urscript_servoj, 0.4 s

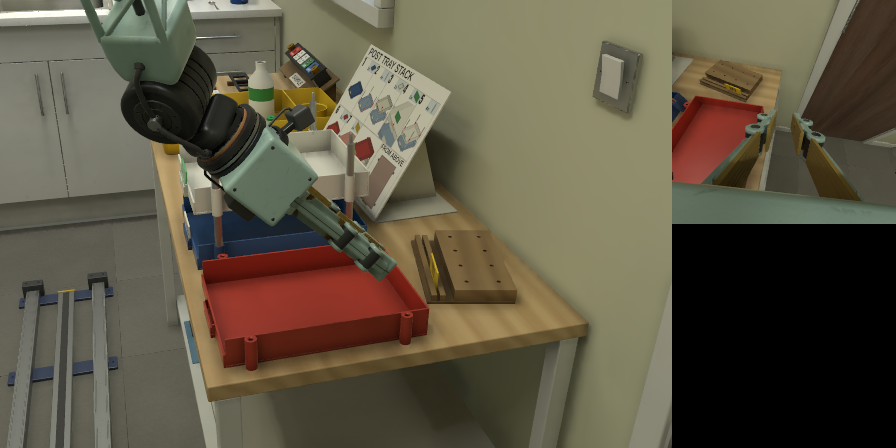R joints 32 23 131 84 -36 142, 503 -529 202, 4 -71 -70, -100 -6 0, 30. Torso joints 33. Base. Camera -306 -256 668, 86 -24 -44, -26 -97 2
servoj([0.5603, 0.4016, 2.2861, 1.4624, -0.6260, 2.4815])
rq_move(211)
set_torso([0.033])
set_base([0.000, 0.000, 0.0000])

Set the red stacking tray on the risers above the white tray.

servoj([0.4356, 0.5401, 2.2597, 1.4528, -0.6918, 2.6558])
set_base([0.000, 0.000, 0.0001])
